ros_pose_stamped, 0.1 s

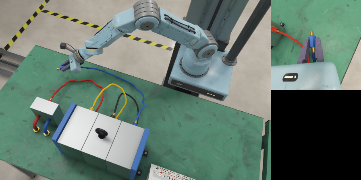R 381 -626 89, 46 -70 -55, -84 -55 -1, 17. Base. Camera 965 -96 1069, -51 -13 -85, -34 94 6
pose: {position: {x: 0.3808, y: -0.6259, z: 0.0893}, orientation: {x: 0.773, y: -0.419, z: 0.421, w: 0.223}}
gripper: {position: 0.0173}
base: {forward: 0.0000, left: 0.0000, turn_left: 0.000}

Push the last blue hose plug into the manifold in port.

pose: {position: {x: 0.4058, y: -0.6057, z: 0.0931}, orientation: {x: 0.813, y: -0.334, z: 0.444, w: 0.174}}
gripper: {position: 0.0002}
base: {forward: 0.0000, left: 0.0001, turn_left: 0.000}
